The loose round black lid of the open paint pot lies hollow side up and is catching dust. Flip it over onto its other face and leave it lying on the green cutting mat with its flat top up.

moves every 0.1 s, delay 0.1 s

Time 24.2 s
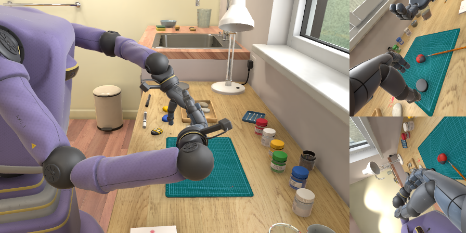C525 R509560407475443578532571563064t517500606i526580607m507580607e439585375 L506590446503600499414503551064t517500606i526420607m507420607e439543518

L498485501
hold
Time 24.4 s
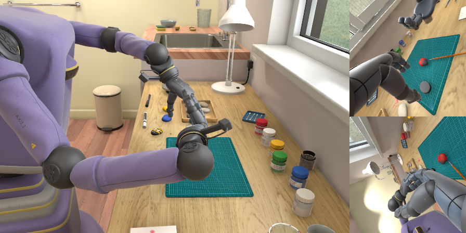C525 R509560407475443578532571563064t517500606i526580607m507580607e439585375 L506584445503600499414503551064t517500606i526420607m507420607e439540519

hold
hold
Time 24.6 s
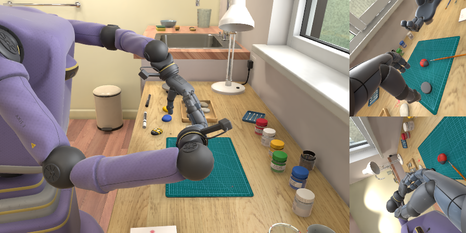C525 R509560407475443578532571563064t517500606i526580607m507580607e439585375 L505583445503600499414503551064t517500606i526420607m507420607e439539519

L499498501
hold
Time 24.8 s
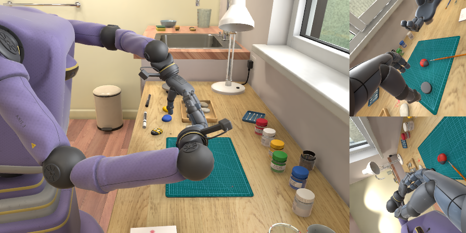C525 R509560407475443578532571563064t517500606i526580607m507580607e439585375 L505583445503600499414503551064t517500606i526420607m507420607e439539519

hold
hold
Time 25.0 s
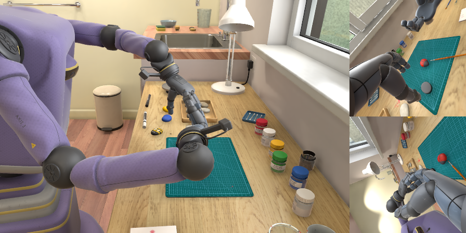C525 R509560407475443578532571563064t517500606i526580607m507580607e439585375 L506583446503600499414503551064t517500606i526420607m507420607e439539519

hold
hold
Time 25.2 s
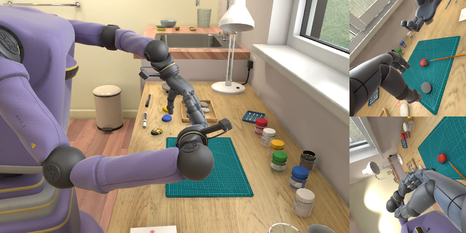C525 R509560407475443578532571563064t517500606i526580607m507580607e439585375 L506583445503600499414503551064t517500606i526420607m507420607e439539519

done
